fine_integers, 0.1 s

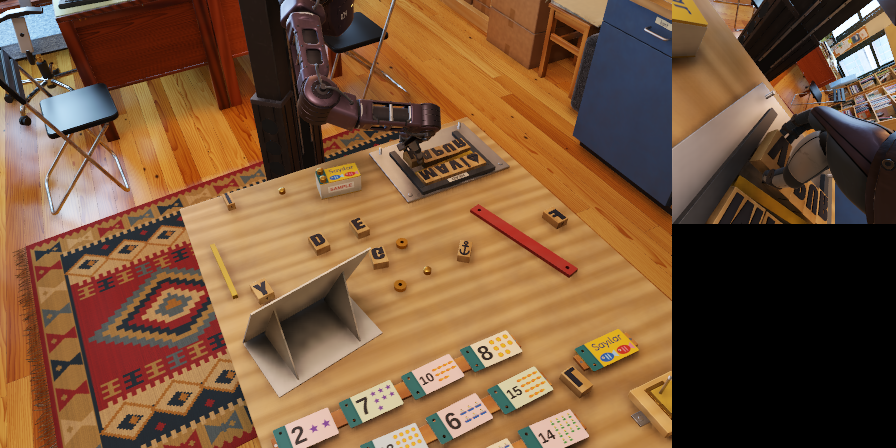R 383 -227 45, 15 14 -98, -72 70 -2, 45, tips 13 9 105, 21 67 106, 5 67 105, -9 36 47, -19 35 43. Base. Camera 706 -1437 1005, -31 65 -70, 93 37 -7
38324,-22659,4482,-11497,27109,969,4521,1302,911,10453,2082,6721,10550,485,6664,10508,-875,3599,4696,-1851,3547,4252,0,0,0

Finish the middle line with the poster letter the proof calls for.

38482,-22611,3670,-11493,27103,937,3062,1299,2442,10274,2059,6098,10505,524,5767,10326,-886,3622,4691,-1805,3499,4291,3,6,-1
